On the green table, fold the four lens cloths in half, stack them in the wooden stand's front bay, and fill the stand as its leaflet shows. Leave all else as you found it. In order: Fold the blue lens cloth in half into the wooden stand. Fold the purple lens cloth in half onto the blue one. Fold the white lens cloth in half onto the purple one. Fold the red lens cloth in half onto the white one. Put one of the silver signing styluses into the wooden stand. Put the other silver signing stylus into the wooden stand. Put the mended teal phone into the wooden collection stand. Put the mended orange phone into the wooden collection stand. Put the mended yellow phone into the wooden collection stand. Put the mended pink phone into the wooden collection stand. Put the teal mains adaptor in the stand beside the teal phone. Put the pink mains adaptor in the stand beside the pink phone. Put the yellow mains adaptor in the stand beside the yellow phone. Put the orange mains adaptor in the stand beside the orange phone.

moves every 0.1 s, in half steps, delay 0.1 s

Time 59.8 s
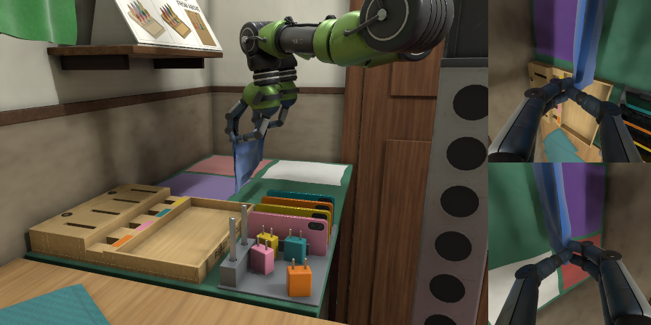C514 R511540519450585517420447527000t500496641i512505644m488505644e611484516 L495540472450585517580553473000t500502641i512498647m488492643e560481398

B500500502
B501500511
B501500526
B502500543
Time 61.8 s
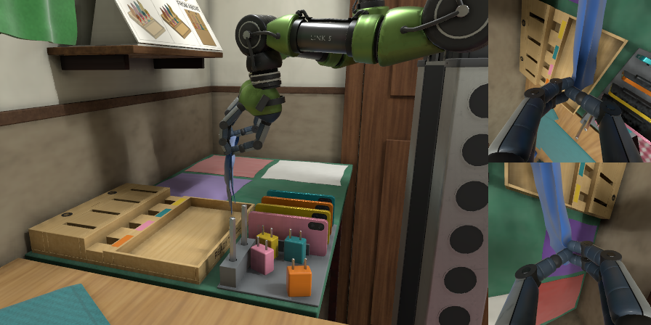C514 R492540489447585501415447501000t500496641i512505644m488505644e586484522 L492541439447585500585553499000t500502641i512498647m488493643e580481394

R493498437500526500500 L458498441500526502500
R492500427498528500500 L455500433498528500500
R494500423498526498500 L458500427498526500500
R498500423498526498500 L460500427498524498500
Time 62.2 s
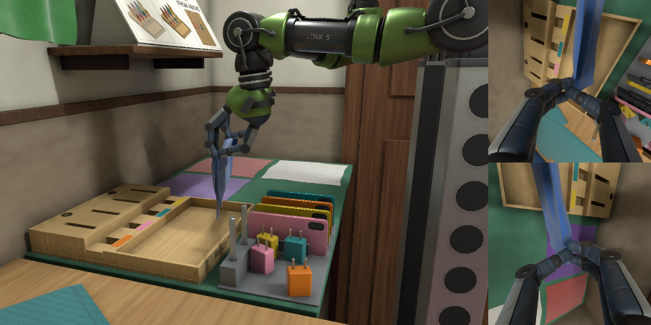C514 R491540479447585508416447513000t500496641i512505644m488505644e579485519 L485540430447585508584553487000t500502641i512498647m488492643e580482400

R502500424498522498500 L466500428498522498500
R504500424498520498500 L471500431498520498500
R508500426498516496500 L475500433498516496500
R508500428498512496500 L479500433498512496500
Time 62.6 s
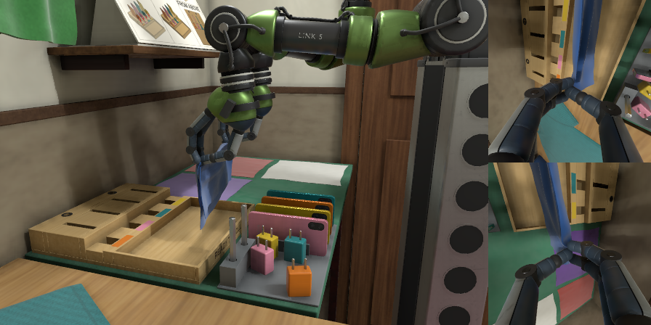C514 R490541466450585514418448524000t500496641i512505644m488505644e572485515 L479541419450585514582552476000t500502641i512498647m488492643e577483405

R512506431499508494500 L485506436499508494500
R513512433499504494500 L493512437499504494500
R517522439499502492500 L504520440497502494500
R518528446497500492500 L516528447497500494500
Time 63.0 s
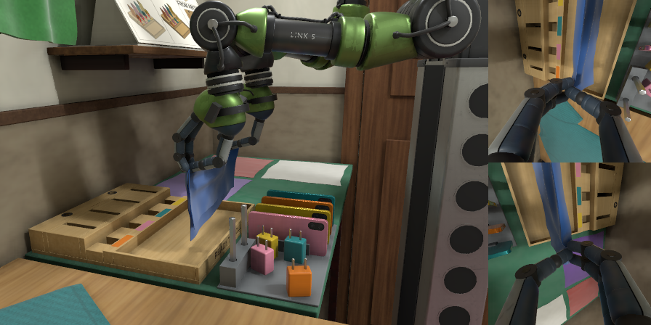C514 R492542455453587516418450528000t500496641i512505644m488505644e566484509 L476542408454587517583549472000t500502641i512498647m488492643e573484408

R519528458i500485493 L519526458497498494500
R515522469496498496500 L520522468496498496500
R512514483 L512514481496498498500
hold
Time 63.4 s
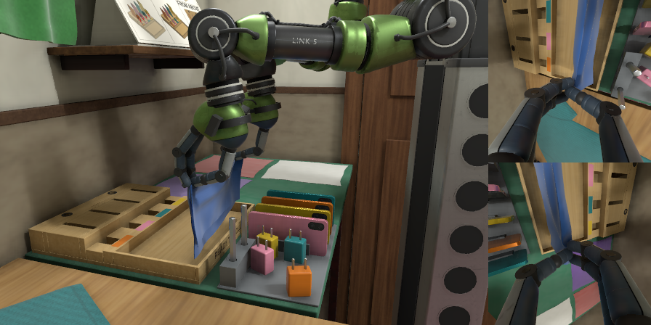C514 R494546448456589515416454528000t500496641i512505644m488505644e564484506 L478546401457589515584546472000t500502641i512498647m488492643e574484409

Rt500516492
hold
Rt500516491
Rt500516491m500485492
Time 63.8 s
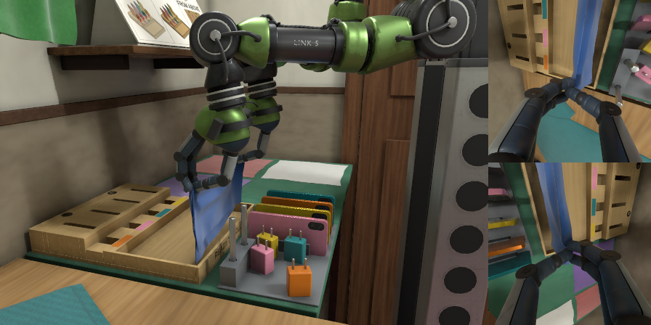C514 R495547448457589515416454528000t500496641i512505645m488505644e564484506 L479547401457589514584546472000t500502641i512498647m488492643e574484409

Rm500484492
hold
Ri500484492
hold
hold
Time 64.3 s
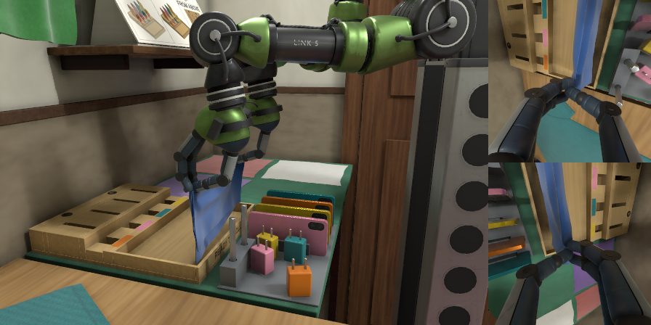C514 R495547448457589515416454528000t500496641i512505645m488505645e564484506 L479547401457589514584546472000t500502641i512498647m488492643e574484409

R502504500500500498500 L504502500
R504508500 L506508501500500498500
R506514503498502498500 L508514501
R506520503498502498500 L506520503498502496500
R504526504 L504524502
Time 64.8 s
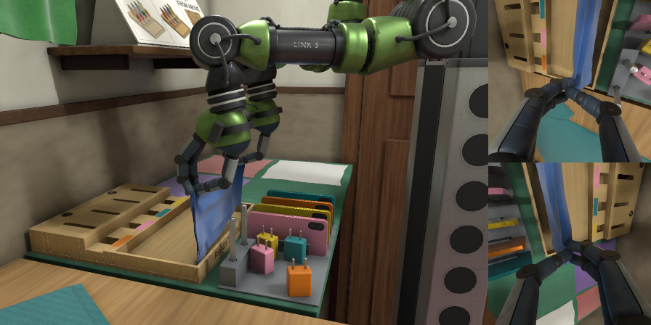C514 R495549448458590515415456529000t500496641i512505645m488505645e564484506 L479549401458590514585545472000t500502641i512498647m488492643e573484409

R502528504498500498500 L502526502
R495528506 L496526504
R489526507 L489526507
R481526508 L483526508
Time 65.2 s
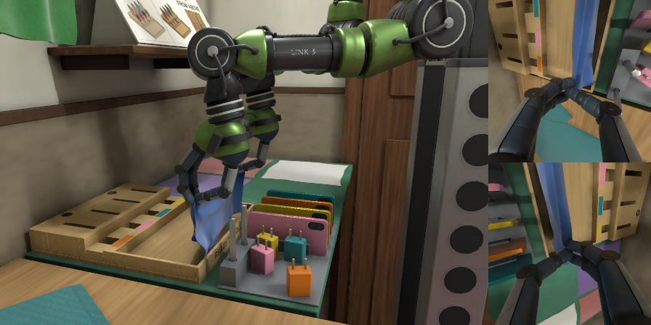C514 R494554448459590514415457529000t500496641i512505645m488505645e563484506 L479554401459590514585544471000t500502641i512498647m488492643e572484409

R477524510 L477524510
R475524509 L473522509
R475522511 L473522511
R475522511 L475522509
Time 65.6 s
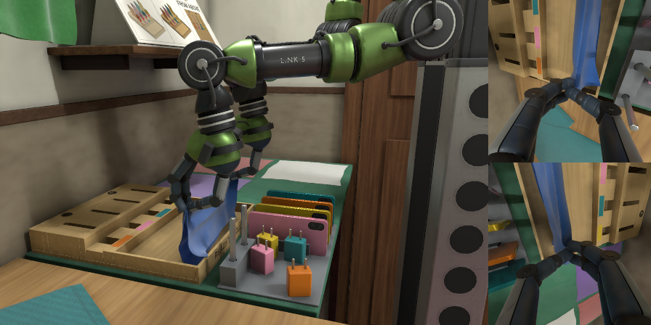C514 R490558450459590514415457529000t500496641i512505645m488505645e560483504 L474558403459590514585543471000t500502641i512498647m488492643e567484408

R477524512 L477522510
R477524510 L479522510
R477522510 L477522510
R477522510500500498500 L477522510500500498500
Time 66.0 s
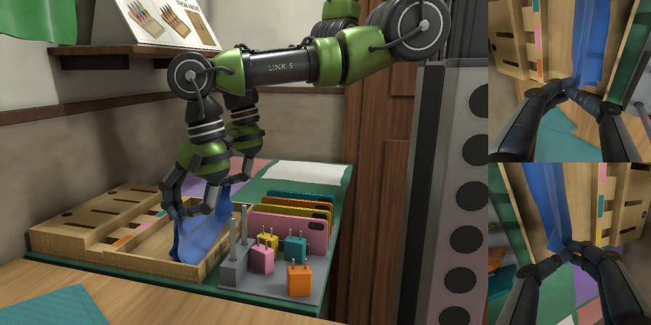C514 R486562451459590514415457529000t500496641i512505645m488505645e557482502 L470562404459590514585544471000t500502641i512498647m488492643e562485407

R479522510 L477522510
R477522510498500498500 L477522510498500498500
R477522510498500498500 L477522510498500498500
R477522510498500498500 L477522510498500498500
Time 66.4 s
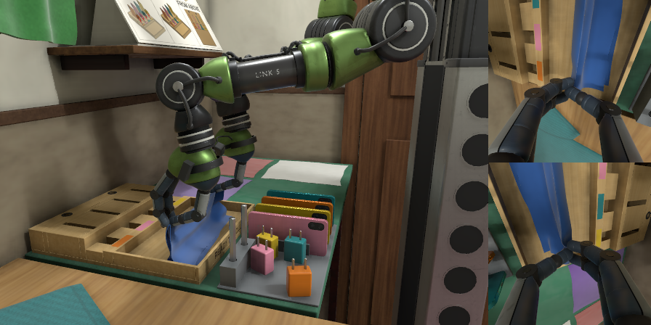C514 R482566452460591514414458529000t500496641i512505645m488505645e554481501 L466566405460591514586542471000t500502641i512498647m488492643e557485407

R477522510498500498500 L477522510
R477522510 L477522510498500498500
R477522510498500498500 L477522510
R477522510 L477522510498500498500
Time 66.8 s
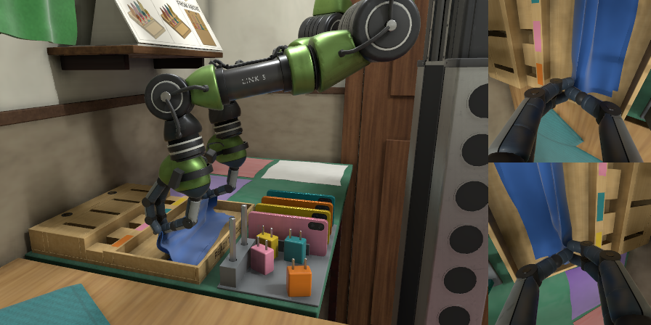C514 R478570454461591513414459530000t500496641i512505645m488505645e549480499 L462570407461591513586541470000t500502641i512498647m488492643e551485407

R477524510500500498500 L477522510
R477522510500500498500 L477522510500500496500
R477522510 L477522510
R477522510498500498500 L477522508
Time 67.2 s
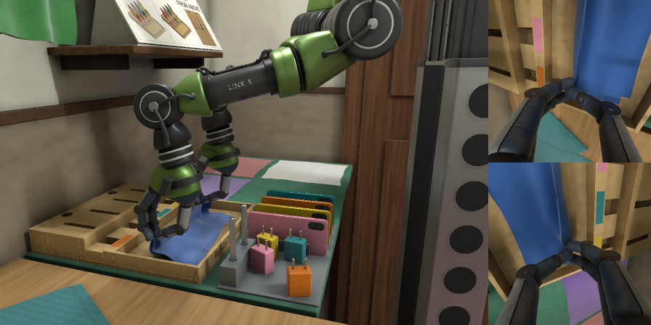C514 R474574455463592513413460530000t500496641i512505645m488505645e544478496 L458574408463592513587539470000t500502641i512498647m488492643e544484407

R477522510498500496500 L477522508498500498500
R479520510 L479520508
R481518510 L481516508498500498500
R487514509 L487514507
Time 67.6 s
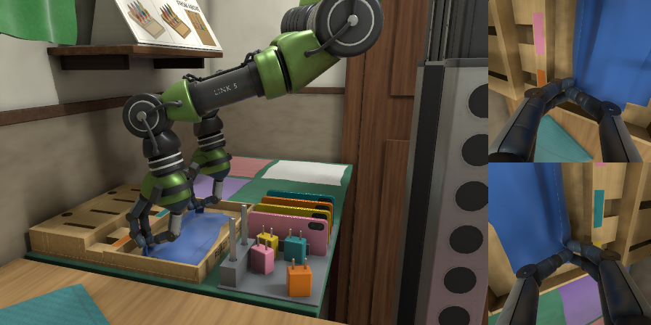C514 R470577456464593512412462530000t500496641i512505645m488505645e538475494 L454577409464592512588538470000t500502641i512498647m488492643e538483407

R489510505 L489508507
L496506504
hold
L500500502
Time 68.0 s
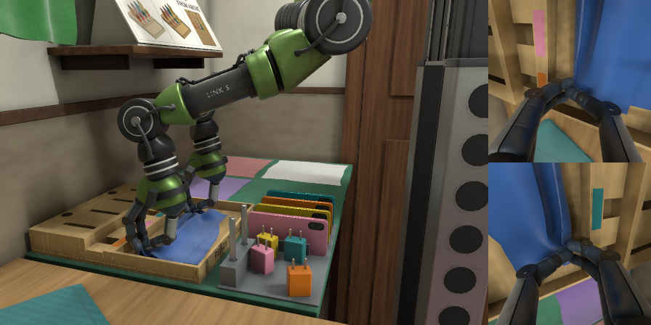C514 R468579457464593512412462530000t500496641i512505645m488505645e535473493 L453579410464593512588538470000t500502641i512498647m488492643e535482407

hold
hold
R500500504t500514492i500487493m500487493 L498500502t500486492i500519489m500508496
R500500504498500500500t500502499i500498498m500498498 L498500502498498498500t500499499i500505495m500499500
Rt500487503i500511501m500511501 Lt500515504i500487500m500490503
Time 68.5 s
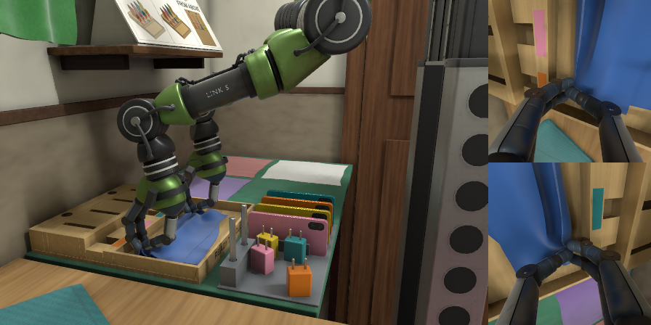C514 R468579457464593512412462530000t500496641i512505645m488505645e535473493 L453579410464593512588538470000t500502641i512498647m488492643e534482407

Rt500482505i500515502m500516502 L500500502t500520504i500487499m500487503
R500494504500500502500t500480504i500516502m500517502 L500494504500500502500t500523505i500482500m500488503
R498486504502500504500t500489502i500509501m500509501 L498486504502500504500t500513502i500486500
R497486506502500504500t500491502 L498484504501500506500t500510502i500492501m500497501
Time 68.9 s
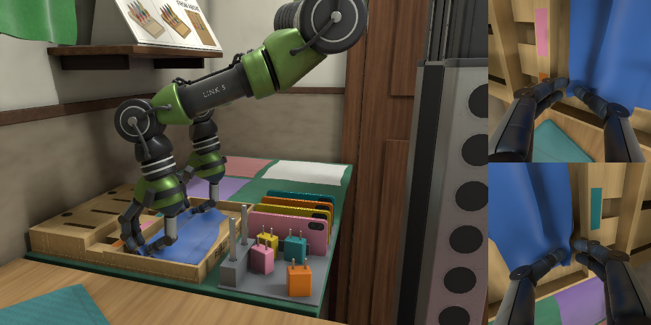C514 R467578457464593512412462530020t500482644i512519646m488520646e535474493 L451578410464593512588537471019t500518644i512484646m488480646e534482408

R493484505503500506500t500493502 L494486503503500506500t500507502i500497501
R485486506503500508500 L485486506503500508500
R477488510503500508500t500499500 L477488510503500508500t500500501i500501500
R475490511503500508500t500502499 L473488511503500508500t500497499
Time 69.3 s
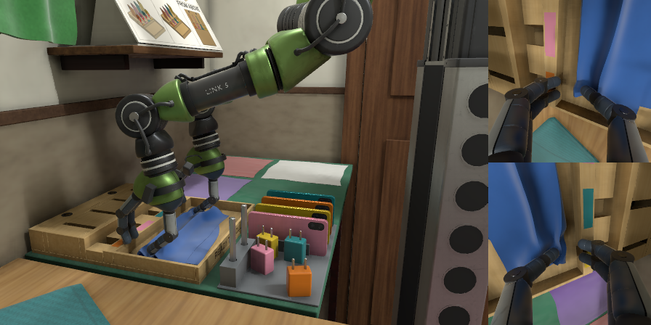C514 R466576458461591513414459529029t500474646i512521646m488521646e536474494 L450576411461591513587541471030t500526646i512480647m488480647e535482407

R473488511503500508500 L471488511503500510500i500499500m500499500
R481484508503500510500 L481484508503500510500
R494474503503500512500t500499500i500502500m500502500 L494476503503500512500t500501500i500498500m500498500
R508462499504500515500t500499500 L508460499504500515500t500501500
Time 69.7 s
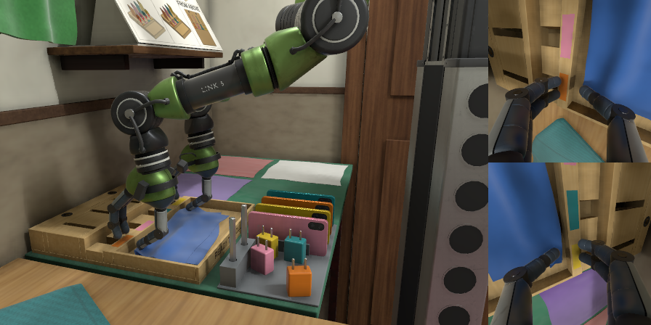C514 R461574459457589515416454529027t500476645i512521646m488521646e537475495 L445574412457589515584546472028t500523645i512479647m488479647e535482408

R521450496504500515500 L521448496504500515500
R531446491 L533446492
R541450490 L541450490
R552456485 L552456485
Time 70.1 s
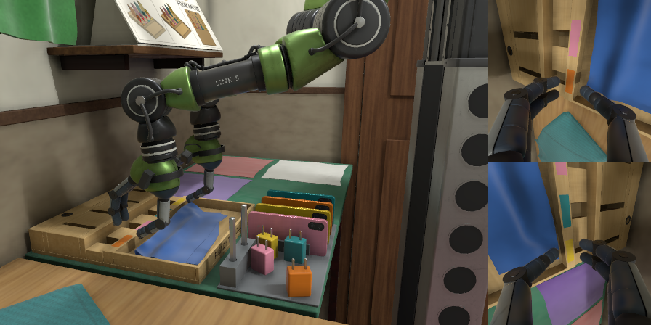C514 R464567458451586516419448528030t500475645i512523646m488523646e546479498 L449567411451585516581552473030t500524645i512477647m488477647e546484407

R558462482 L558462482
R546474487 L546474485
R529486493
hold
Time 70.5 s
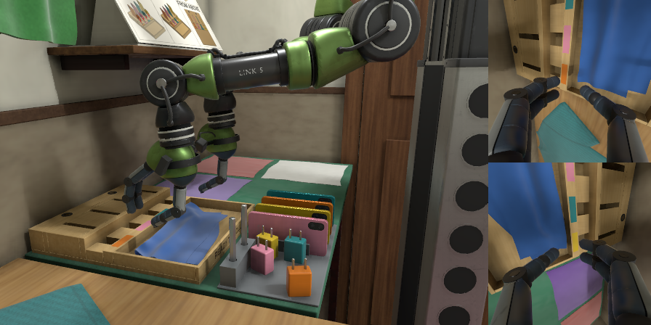C514 R472561456450585516419448528030t500475645i512523646m488523646e553481501 L456561409450585517581552473030t500524645i512477647m488477647e554485407

L504498500
hold
hold
R506500501498498498500t500502500i500499500m500499500 L508500499500500496500t500498499i500502499m500502499
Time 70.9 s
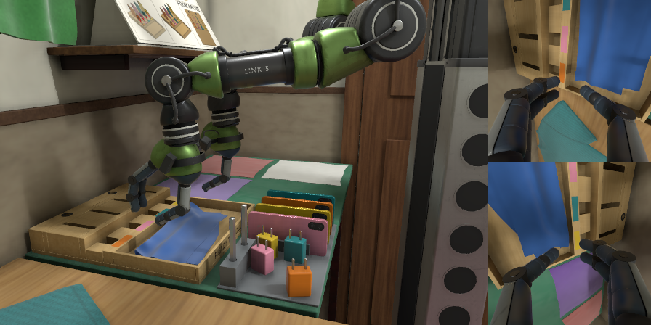C514 R473561456451585516419448528030t500475645i512523646m488523646e553481501 L457561408451585517581552473030t500524645i512477647m488477647e555485407

R512502503493498493500t500508498i500494499m500495499 L515504496501500490500t500493498i500505498m500506498
R517508508487498487500t500505500i500496500m500496500 L521508492502500482500t500496500i500505500m500505500
R521514510484500480500t500504500i500496500m500492500 L525512491501502476500t500493501
R525518513480500476500t500502501i500496501m500497501 L530516487501502470500t500498501i500502501m500503501
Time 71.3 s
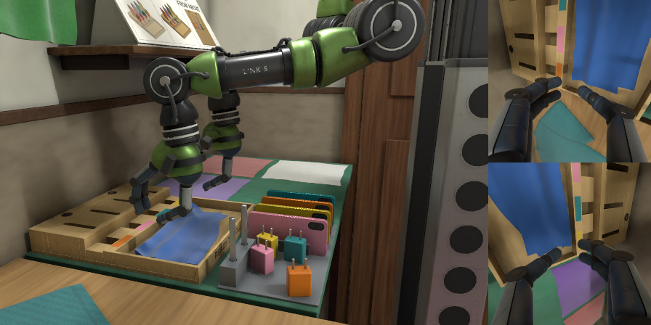C514 R475562456454588512417453529021t500481645i512519646m488519646e554482502 L459562408456588517584547473021t500520645i512481646m488481646e553485407

R529522513477498473500t500503501m500496501 L532520485502502466500t500496500i500504500m500504500
R529524513477498473500t500504500i500495500m500496500 L534524486502502464500t500495500i500505500m500505500
R527524511477496475500t500505500i500494500m500495500 L530524487502502464500m500505500
R523524509479496476500t500505500i500494500m500495500 L527524489502504466500t500496500i500504500m500505500
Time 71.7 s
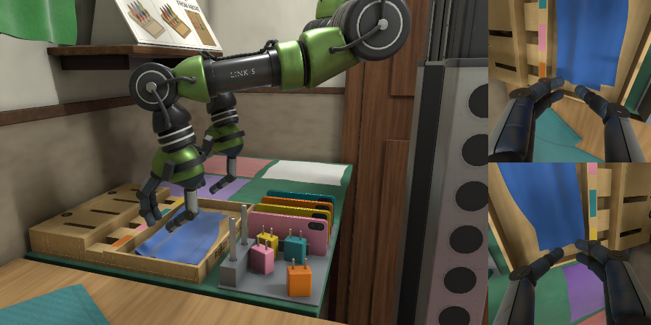C514 R479566458468595501411469533013t500484645i512515647m488515647e553482504 L464566405473594518591531472012t500515645i512485646m488485647e546484406

R519526508480496478500t500506498i500495498m500495498 L521524490503504470500t500497499i500502499m500503499
R517526508482496480500t500502500i500498500m500498500 L519526492503504472500t500490496i500508497m500508497
R515526506482496482500t500506497i500494498m500494498 L517526492503504474500t500498499i500501499m500502499
R515528506482496482500t500498501i500501501m500501501 L515528494503504476500t500494497i500505498m500505498
